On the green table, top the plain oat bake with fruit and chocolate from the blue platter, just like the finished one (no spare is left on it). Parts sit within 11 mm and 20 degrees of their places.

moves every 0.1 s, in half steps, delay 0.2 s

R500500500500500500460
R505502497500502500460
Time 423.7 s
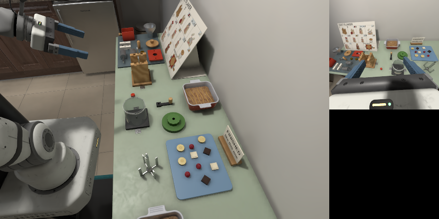C550 R438573376579552532536503407110e417511273

R513506494498508501460
R527510486498516504460
R542516480499524506460
R552522474498532508460
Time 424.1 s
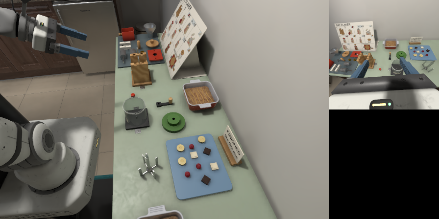C550 R440574375580552529532503405085e416510273

R560526471497536509465
R562526470497536509500
R562526467500536510500
R564526466501538509500
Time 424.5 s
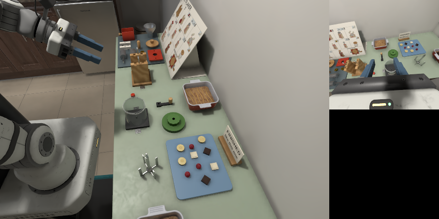C550 R453579370581558508508502400049e409509277

R563526464501538509500
R563526464500536510500
R563526461502536511500
R564528459502538511500
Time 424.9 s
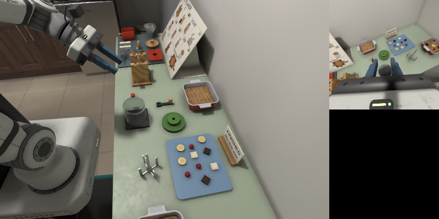C550 R468586361574565484477502403037e402506289

R563530457502538511500
R564530456504536509500
R565528453506536508500
R562528450506538508500
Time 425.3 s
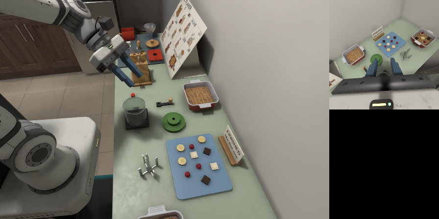C550 R482593351562571466450501413037e404505301

R560530446506538508500
R561532444506536508500
R558530440507536507500
R557532439510536508500
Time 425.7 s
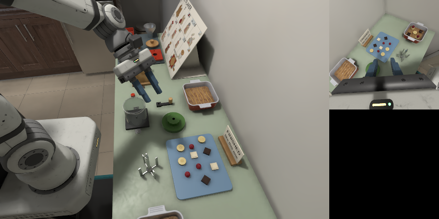C550 R495600339545577454428501431037e412505311

R555536435510536508500
R557542434509536506500
R557550434511536505500
R551560443511532505500
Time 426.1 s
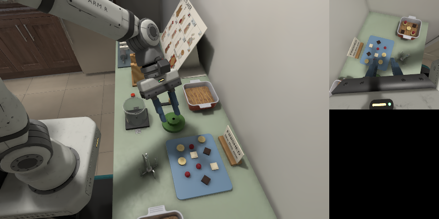C550 R506606327529582450413500450037e421506315

R540568453511526505500
R526560470509518503500
R513540486506510501500
R502520496502504499500
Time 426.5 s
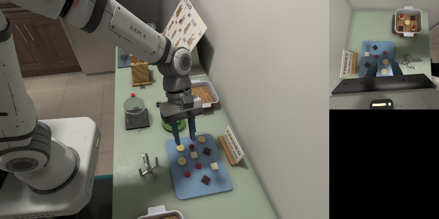C550 R516622315513587453404500472037e440511318

R500510500
R500504500500500500500
hold
hold
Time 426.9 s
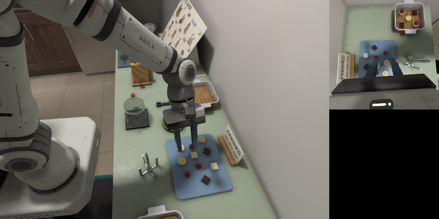C550 R517625314513588453403500474037e442512318

R497510499
R497524499500502500500
R496548501500506500500
R493566500500506500500
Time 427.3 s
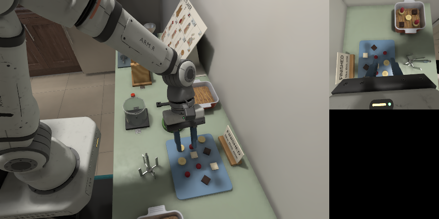C550 R516627314512588453403500475037e444512319

R493576500500506500500
R493572500502508499500
R496552501
R497530499500502500500
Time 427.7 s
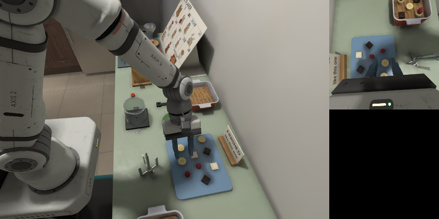C550 R515642314510588453402500480037e454518322

R497514499
hold
R500502500
hold
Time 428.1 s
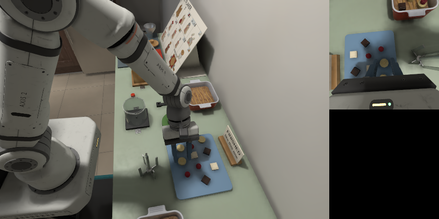C550 R514647314509588453402500481037e457519323

hold
hold
R498504501
R498510501
R498518501
